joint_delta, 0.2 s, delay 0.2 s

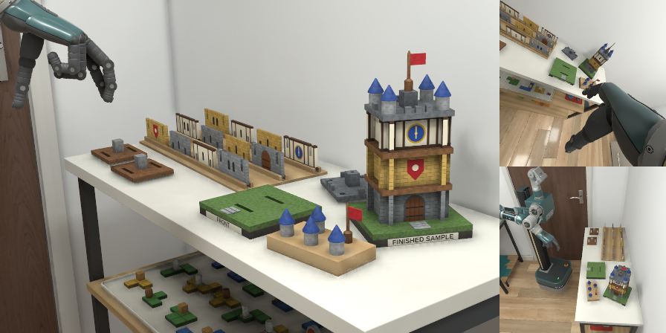R joints 41 133 -41 129 113 -40 11, 346 -390 252, 0 0 -100, 100 0 0, 96, tips 15 -12 123, 24 105 124, 6 106 125, -10 40 66, -21 39 59. Torso joints 614. Base. Camera 295 -1431 438, 28 92 -28, 95 -30 -4

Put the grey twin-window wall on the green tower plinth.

R500500500500500500500500t500500500i500500500m499500500r500500500l500500500 B489501618
